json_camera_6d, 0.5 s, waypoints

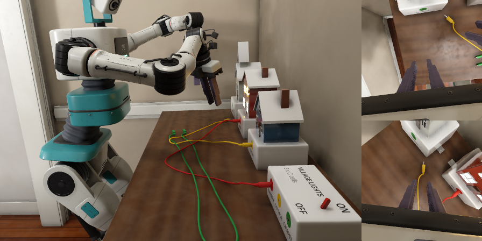R 131 -74 1145, 31 83 47, 63 19 -75, 29. L 70 -171 1295, 5 96 28, -4 28 -96, 28. Base. Camera 352, -5 -96 -28
{"right": {"position": [0.131, -0.074, 1.145], "rotation": [0.714, -0.527, 0.460, 0.627, 0.192, -0.755], "gripper": 0.029}, "left": {"position": [0.070, -0.171, 1.295], "rotation": [0.998, -0.035, -0.055, -0.043, 0.280, -0.959], "gripper": 0.028}, "base": [0.000, 0.000, 0.000]}

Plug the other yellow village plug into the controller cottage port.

{"right": {"position": [0.182, -0.052, 1.188], "rotation": [0.661, -0.556, 0.504, 0.684, 0.171, -0.709], "gripper": 0.029}, "left": {"position": [0.071, -0.171, 1.295], "rotation": [0.998, -0.035, -0.054, -0.043, 0.279, -0.959], "gripper": 0.028}, "base": [0.000, 0.000, 0.000]}
